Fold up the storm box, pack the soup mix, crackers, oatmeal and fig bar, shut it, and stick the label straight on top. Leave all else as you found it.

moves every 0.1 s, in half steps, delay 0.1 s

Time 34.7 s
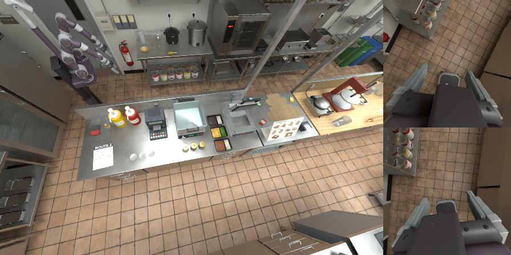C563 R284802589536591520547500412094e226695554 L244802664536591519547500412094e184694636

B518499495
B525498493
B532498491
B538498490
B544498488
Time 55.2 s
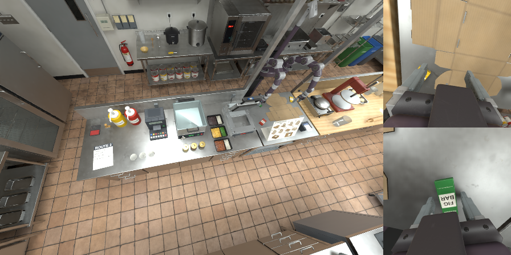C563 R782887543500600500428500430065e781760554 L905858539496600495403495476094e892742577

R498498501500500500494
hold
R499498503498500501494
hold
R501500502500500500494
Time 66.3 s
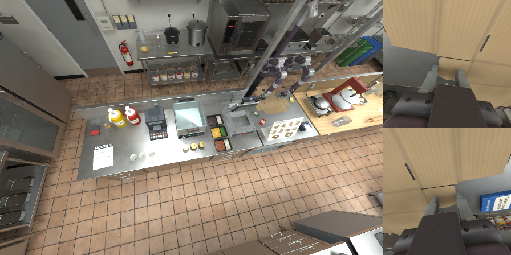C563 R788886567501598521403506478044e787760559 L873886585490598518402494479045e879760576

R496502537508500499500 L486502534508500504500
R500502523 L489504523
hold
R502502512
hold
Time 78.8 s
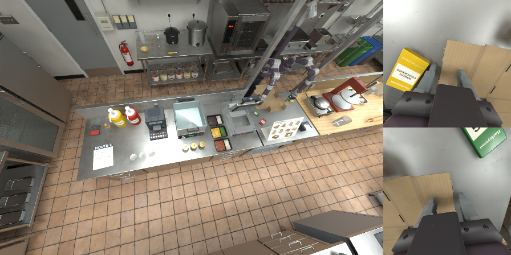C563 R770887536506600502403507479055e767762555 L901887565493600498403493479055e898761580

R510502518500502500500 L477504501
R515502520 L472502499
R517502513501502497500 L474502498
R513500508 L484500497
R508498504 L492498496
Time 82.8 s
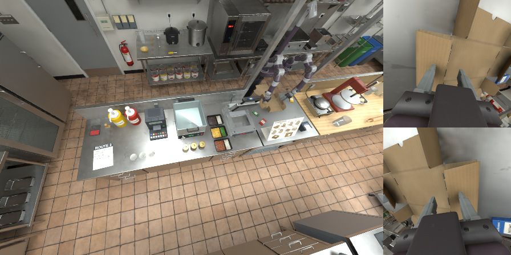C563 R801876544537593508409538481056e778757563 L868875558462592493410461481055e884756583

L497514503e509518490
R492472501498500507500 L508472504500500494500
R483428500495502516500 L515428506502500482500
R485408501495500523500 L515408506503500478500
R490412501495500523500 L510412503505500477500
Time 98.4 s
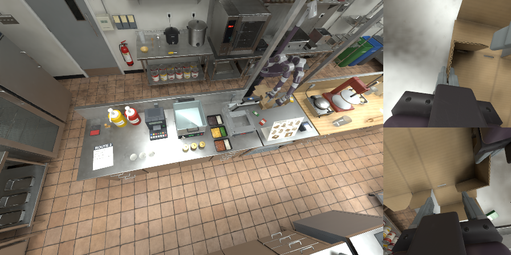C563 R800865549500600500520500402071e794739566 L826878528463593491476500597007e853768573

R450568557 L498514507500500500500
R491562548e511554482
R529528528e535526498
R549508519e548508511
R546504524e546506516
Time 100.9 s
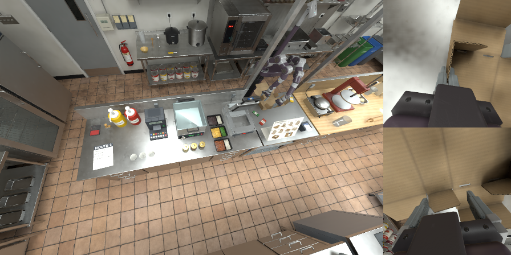C563 R797874564499600502526502403094e797747565 L826878527464593489474501597007e853768573

R514478449
R515484451
R511492464
R505500479
hold
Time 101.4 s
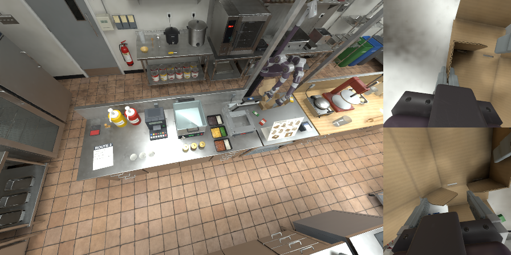C563 R799868555499600503526503403094e796742564 L826878527464593489474501597007e853768573

hold
R505502479
R509500465
R512500460
R511504464493500498495
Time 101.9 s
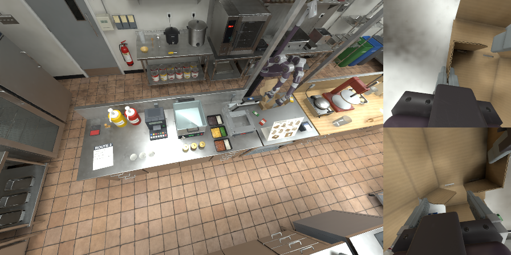C563 R800868552499600503526503403094e796742564 L826878527464593489474501597007e853768573

R512508466
R511514471493500498491
R509518478
R507520483496500499493
R505518490
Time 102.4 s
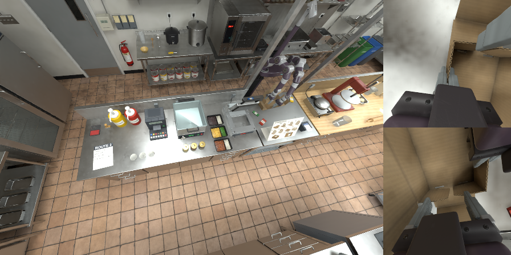C563 R803868544500600502526502403081e796744562 L826878527464593489474501597007e853768573

R502514493
hold
hold
hold
L498508507503500501500
L501498502502498499527
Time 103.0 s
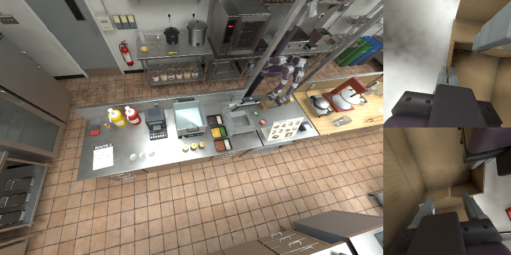C563 R804869542499600502526502404073e797745561 L826878527464593489474501597007e853769573

L508470506503494497500
R501512497497502499497 L520438508504492494523
R501512497497500499497 L529422511508492493500
L537424515509488490504
L548442524520468489500
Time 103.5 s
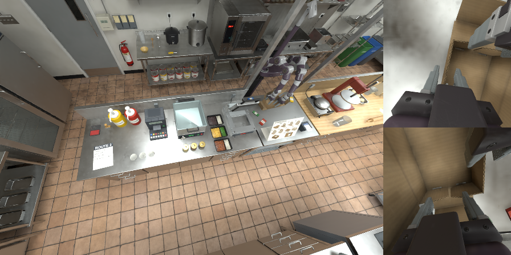C563 R804869542500600502526502403072e796745561 L829868529467594490469499595038e854758574

L558466533530448488500
L566482543536436488500
L568486549535434486500
L566488551535434486500
L564492552535434486504
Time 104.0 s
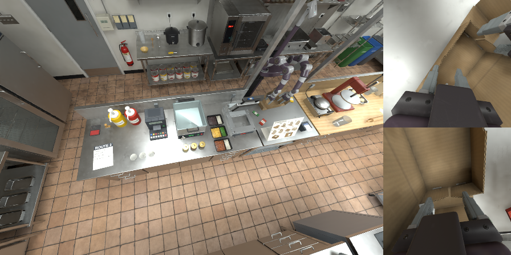C563 R804869542499600502526502404072e796745561 L844859538479598501431484570042e859745575

L557502550534434482500
L551512550533434480500
L546520548533436478500
L541524545531436479500
L535522539531436479500
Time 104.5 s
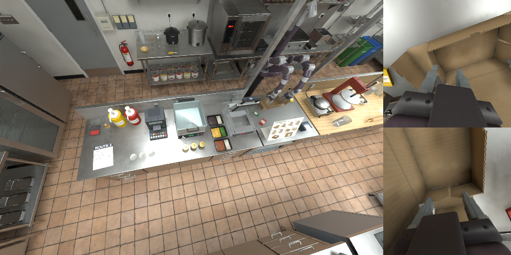C563 R804869542499600502526502404072e796745561 L858860551488597520402485514046e865744574

L527516531529440479500
L515510518518462485500
L504504507506486494500
hold
hold
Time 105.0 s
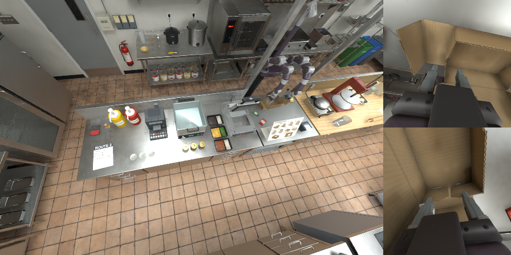C563 R804869542499600501526502404072e796745561 L864864557490593534404500473046e868750572

L501528508500500500500
L500556517500498500497
L499576522
L500576519498498501497
L496560512
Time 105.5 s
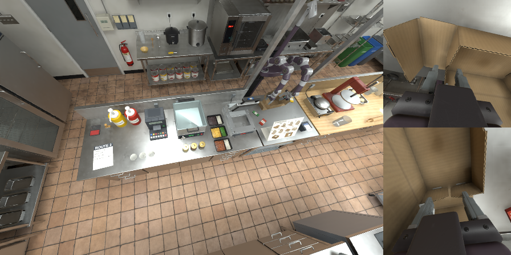C563 R804869542500600502526502404072e796745561 L864873560490593535404500472043e868757570

L491536503498500501474
L491516499
L493506498500500500485
hold
hold
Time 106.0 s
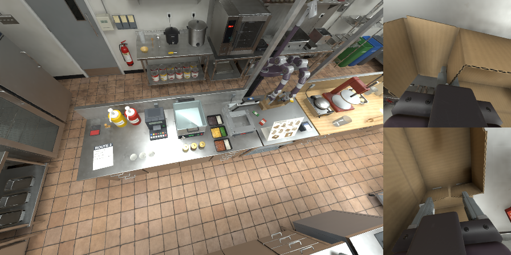C563 R804869542499600501526502404072e796745561 L863882561490593535404500471007e867765569

hold
hold
hold
R498498494498508494500
R494484489501512489500
R490468484502514487500
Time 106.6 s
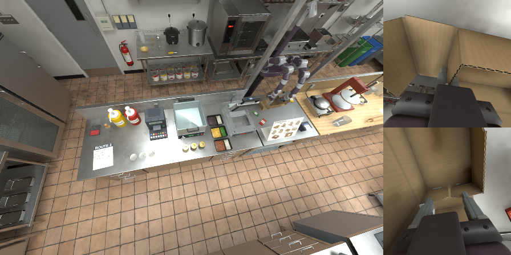C563 R804869542501600502524501403071e796745561 L862882561490593535404500472007e867765569

R488456483504518488500
R483458482507536483500
R480462479511554477504
R475468477514562474500
R473468476516564473509
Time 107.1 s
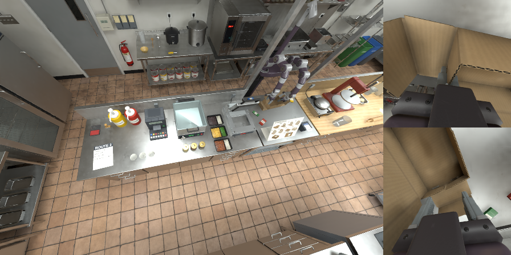C563 R800860537516599504498505400071e785739562 L862882561490593535404500471007e867765569

R473472476517564475500
R471478478517564475514
R466492493526562476500
R462502507533560480503
R459508516538558481500
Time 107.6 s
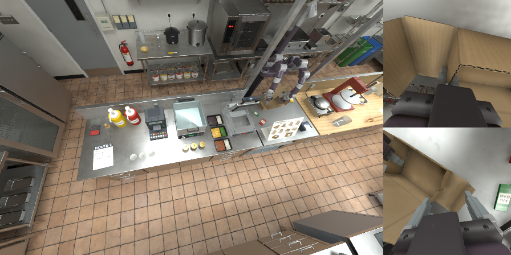C563 R792854531540592504447527420085e770739560 L862882561490593535404500471007e867765569

R460512520538558481503
R464512519538558481500
R474508515537554483503
R486502509524534490500
R496500506
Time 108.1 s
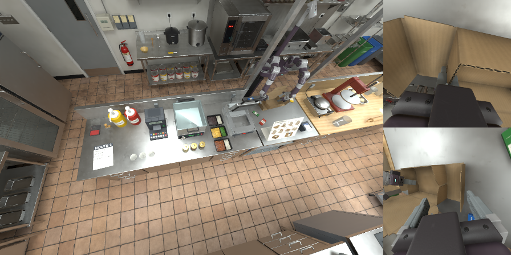C563 R783857535558581508424558470094e756746558 L862882561490593535404500471007e867765569

R501500504500502500500
hold
R503498501
hold
hold
hold
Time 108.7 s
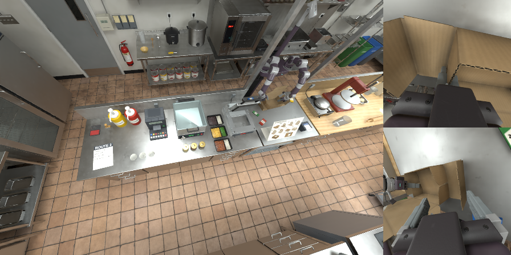C563 R782857535560579508423560477094e754747558 L862882561490593535404500471007e867765569

hold
R501498504
hold
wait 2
R500512481508492523500
R498526458514486548478
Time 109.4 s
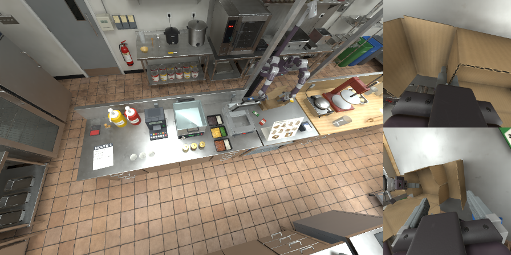C563 R782857535559580508423559477094e754747558 L862882561490593535404500471007e867765569

R499536443519482561500
R502544444516484558460
R509566465509490539478
R518582492502496518486
R517568507
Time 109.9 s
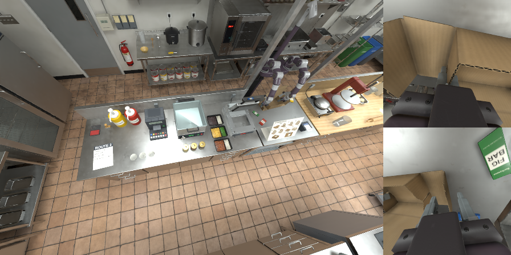C563 R783870524520595525408527472040e770756550 L862882561490593534404500471007e867765569

R509536508498500501480
R506512504
R503500503498500505480
R513482506490500533500
R525464512483500561500
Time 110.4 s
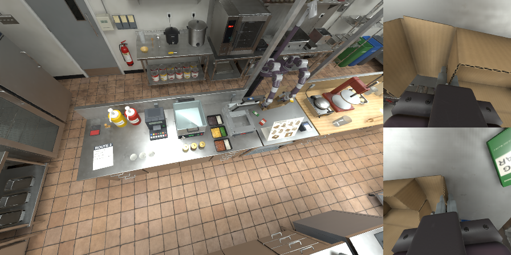C563 R785877524518595524407525472007e773764549 L862882561490593535404500471007e867765569

R541452515478500571500
R548450515478500571500
R552454516480500570500
R547464513482498559500
R514490504496498512500
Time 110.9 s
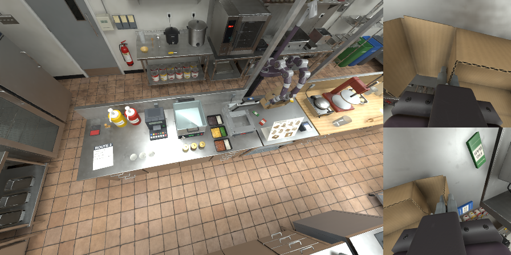C563 R794866528455589506413458474007e802755557 L862882561489593534404499471008e868764569

R476516491509498465500
R460524488514500449500
R470510491511502458523
R486454496509502470500
R499406503507502472535
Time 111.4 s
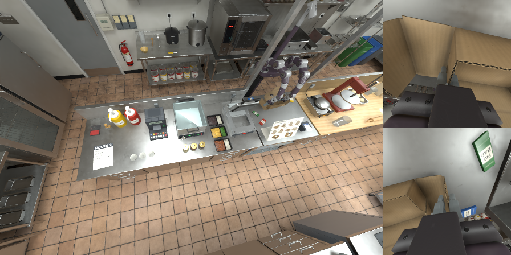C563 R790869526479597512406483471029e794753554 L862882561489593534404500471007e867765569

R496420514503502459500
R484460522501504441515
R469486527497508431500
R464490529496508427514
R467488528496508427500
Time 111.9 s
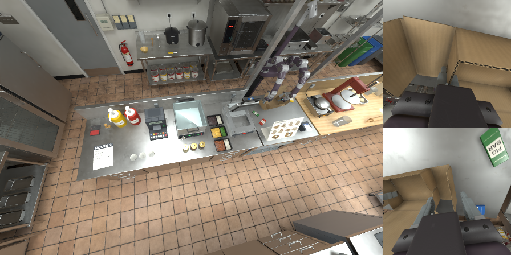C563 R786855531524596512407527475078e775738557 L862882561489593534404500471007e867765569

R478486522495508430515
R489490512495506455500
R498494505498502482500
hold
hold
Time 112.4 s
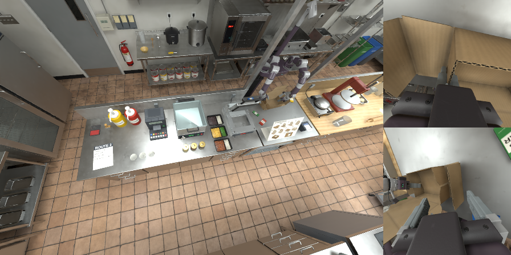C563 R782853534560580507423560477094e754744558 L862882561489593534404500471007e867765569

hold
hold
R512534511503498497500
R525570517505496496500
R532592521507496496500
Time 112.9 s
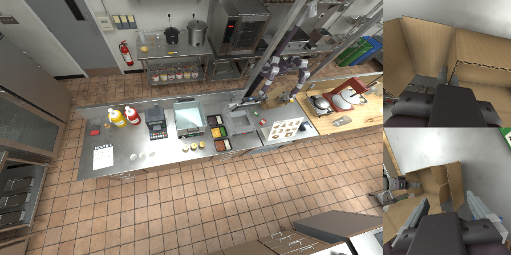C563 R783858535561579510424561477094e754746558 L862882561489593534404500471007e867765569

R532592519507496496500
R523574517
R514550510502498499500
R510530505
R512522504
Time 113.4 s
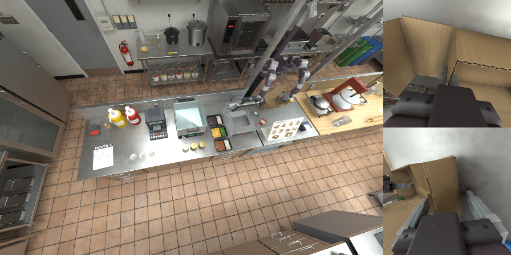C563 R789876538563576515427565478094e757766553 L862882561489593534404500471007e867765569

R524512509501498502500
R534500512503498501500
R536486513504498501500
R529468509504496501500
R524454509506494500500
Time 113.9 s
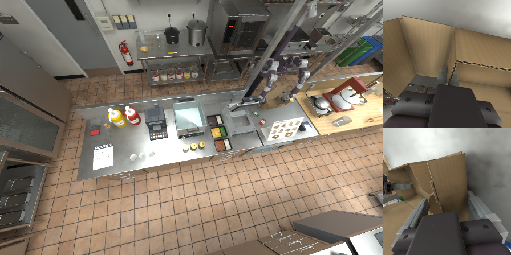C563 R795877540561577518426564478094e762767552 L862882561489593534404500471007e867765569

R527450510509492501500
R534452512511490501500
R541456514511490502500
R543464515511490502500
R545470514511490502500
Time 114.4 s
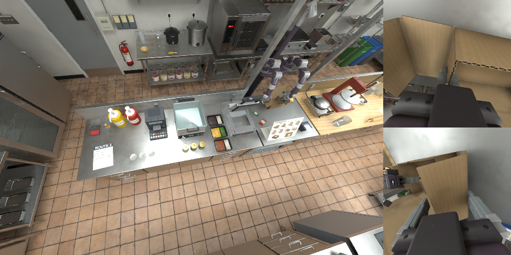C563 R803865542557577529426564478094e769757552 L862882561489593534404500471007e867765569

R543480515511490501500
R541486514509492501500
R527498510506494500500
R510504505504496501500
R501504502
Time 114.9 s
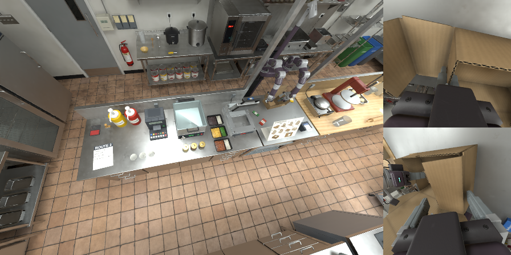C563 R811862545554575538426564478094e778755552 L862882561489593534404500471007e867765569

L499506504
hold
R501500502499500498484
hold
hold
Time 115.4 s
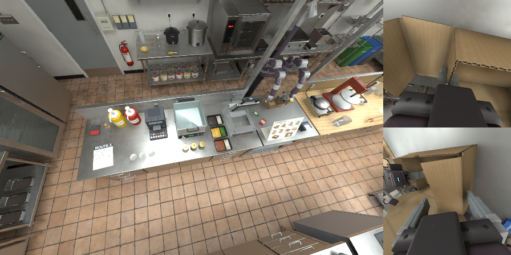C563 R811863545553575539427564478081e778756552 L862882561489593534404500471007e867765569

hold
R503500501501498502500
R503504501500496513500
R505510502499496522491
R505514502500496525500
R505516502500496525491
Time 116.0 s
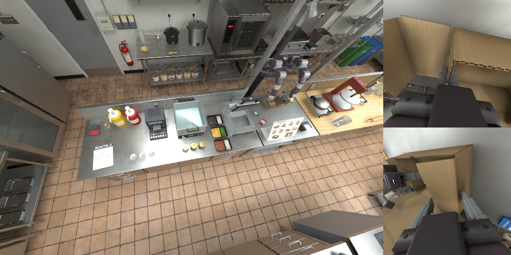C563 R811864545548578540423560477071e781756552 L862882560489593534404499471007e867765569

R506522504501494521500
R506528504502494518500
R506532504503496520500
R503532503499498522500
R501532502497498522497
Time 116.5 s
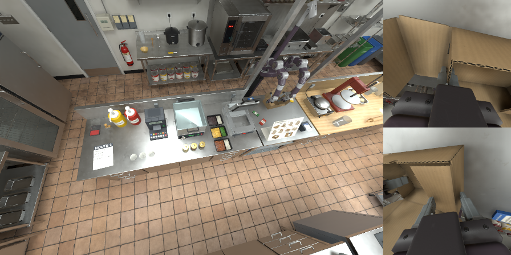C563 R811870545527586543413541474062e788759552 L862882561489593534404499471007e867765569

R496530501497498522490
R494524500498498524500
R494522500498498524490
R491516499498500524500
R489516499500500523490
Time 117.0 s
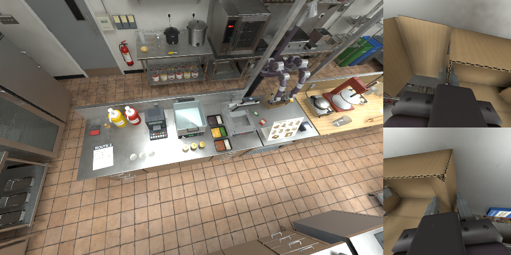C563 R810876545507591542406521471042e795763553 L862882561489593534404499471007e867765569

R485516501503498522488
R484518503503498522490
R476516504503500522493
R472514505505500520496
R472510503505500515500
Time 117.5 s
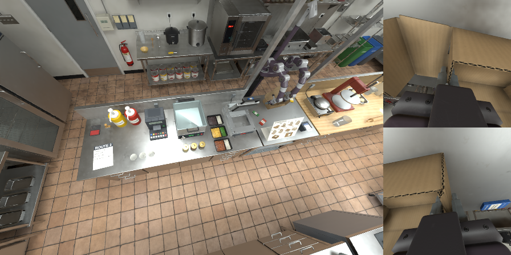C563 R807880544489590543404502471024e800769553 L863882561489593534404499471007e867765569

R476508504503500514500
R486510503499500515500
R493514504497500516500e518516502
R498518505498498511500e516518499 Le502506499
R501520508e512522498 Le501504497
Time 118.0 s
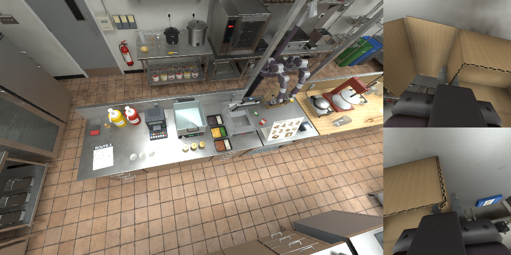C563 R803881544479588543404490472023e801772553 L862882561490593534404500472007e867765569

R501522510
R504522511
R505522513510498505497
R505524515510500505505
R505524515
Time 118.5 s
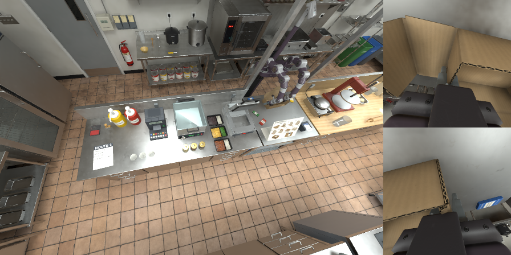C563 R803883543478589539405489472025e803772553 L862882561490593534404500472007e867765569

R505524515511500507507
R506524517
R506524517515498507505
R504524518515498507500
hold
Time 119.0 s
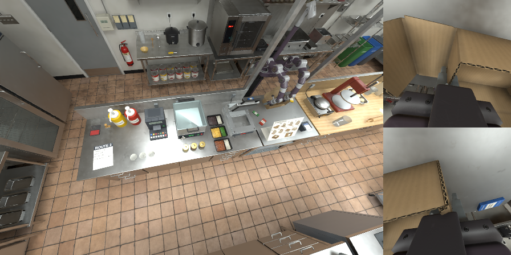C563 R804883543479590538404489473025e803772553 L862882561490593534404500472007e867765569

hold
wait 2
R505520515516500505500
R506518513517498500490
R508516512518498498500
R508514510517502500490
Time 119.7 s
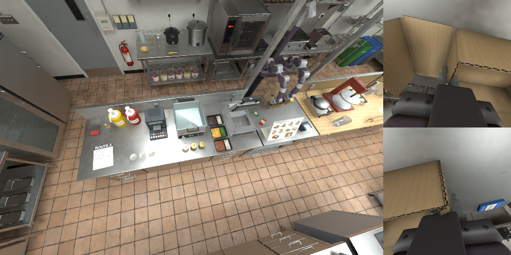C563 R804883543481590538405493470022e802772553 L862882561490593534404500471007e867765569

R507514508516502503478 L504502501
R505514509 L506492498500500500533
L508464493
L511430488500500500530
R496514514513502508500 L513410483
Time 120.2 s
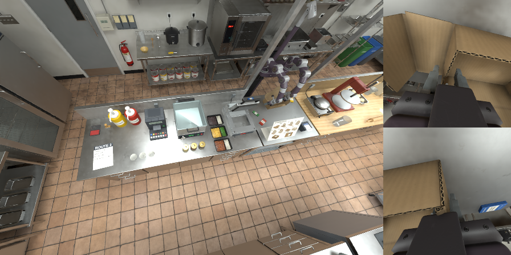C563 R806883543484590540405496470016e802772553 L863877560490593534404500471045e868763569

L523406481499500503505
L570424482484500510500
L617450489470498517500
L635486500467498522500
L618514506473498520500
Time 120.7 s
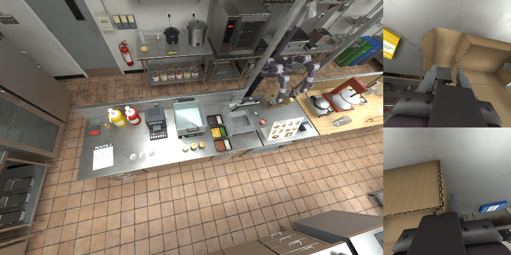C563 R806883543484590540404496471015e802772553 L880859556481596520405487471050e879744576

R496514512 L572518505485498512500
L527508504
hold
L497500499
hold
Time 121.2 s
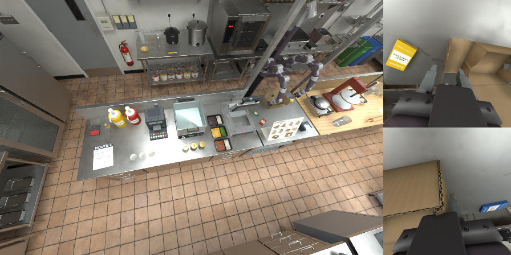C563 R806883543485590540404496472015e801772553 L892862558473596510407477472050e894745581

hold
L499502496
L501502496
L501502496
hold
hold
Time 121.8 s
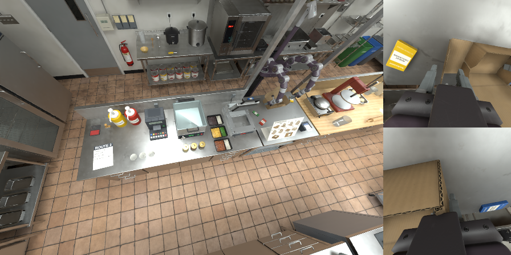C563 R806883543485590540404496472015e801772553 L893862557474596510407477472050e894746580

hold
L497522492499502503500
L495546485499504503495
L495562480499506503500
L495562479499506503490
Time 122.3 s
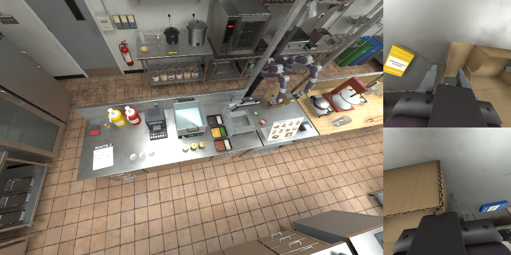C563 R806883543485590540404496472015e801772553 L892868555472596511407476474045e894750579

L493548486
L494528494498500501480
L497512499
L497502499501500496480
L487484498510500469500
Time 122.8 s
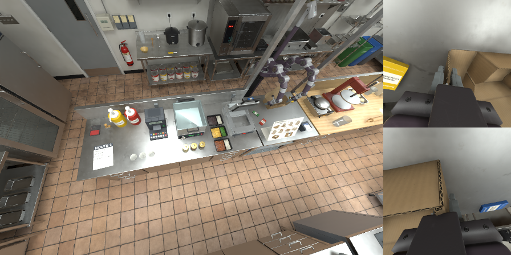C563 R806883543485590540404496472015e801772553 L891877553471595511406474476020e894761576

L473468495518500441500
L457456492518500428500
L451454487518502428500
L451458485518502430500
L455466486515502440500
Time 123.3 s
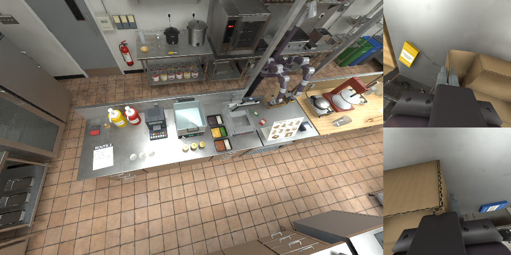C563 R806883543485590540404496471014e801772553 L883868551523594525408529475007e871753571

L490492495504502486500
L525518504491502535500
L539526508486502551500
L529512505488500540523
L513456500493500528500
